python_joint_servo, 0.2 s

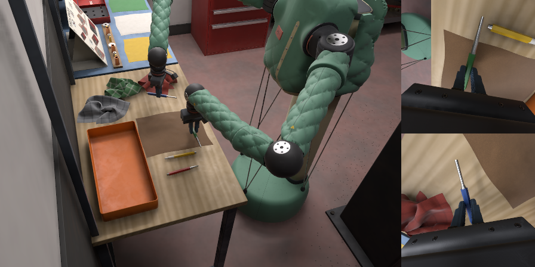R joints 93 40 -111 112 -96 71 -80, 698 -127 914, 0 0 -100, 47 88 0, 14. L joints 79 47 -99 123 74 -81 -10, 603 139 897, -1 1 -100, 100 2 -1, 14. Torso joints 735. Base. Camera 967 1176 2011, -25 -65 -72, -95 31 5
right.servo_j([1.615, 0.703, -1.933, 1.950, -1.676, 1.243, -1.390])
right.gripper.move(0.014)
left.servo_j([1.385, 0.814, -1.727, 2.150, 1.299, -1.406, -0.177])
left.gripper.move(0.014)
torso.move(0.735)
base.move(0.000, 0.000, 0.000)

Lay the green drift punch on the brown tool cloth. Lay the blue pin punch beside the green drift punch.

right.servo_j([1.615, 0.725, -1.927, 1.973, -1.681, 1.253, -1.236])
right.gripper.move(0.010)
left.servo_j([1.382, 0.741, -1.718, 2.120, 1.303, -1.417, -0.148])
left.gripper.move(0.010)
